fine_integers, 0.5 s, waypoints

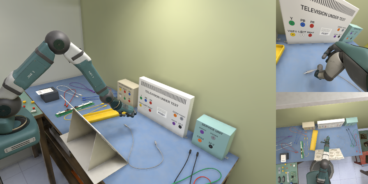R 624 -151 93, 27 27 -93, 71 -70 0, 13, tips 17 27 106, 17 67 108, 6 43 74. Base. Camera -24 -836 720, 66 62 -43, 70 -71 5
62372,-15090,9270,-27189,-11423,-5322,1268,1708,2728,10637,1737,6679,10781,597,4312,7402,0,0,0

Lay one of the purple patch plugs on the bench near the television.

66720,4526,7184,-24564,-15104,-5075,1285,1731,2643,10689,1698,6704,10749,568,4320,7386,17,0,1
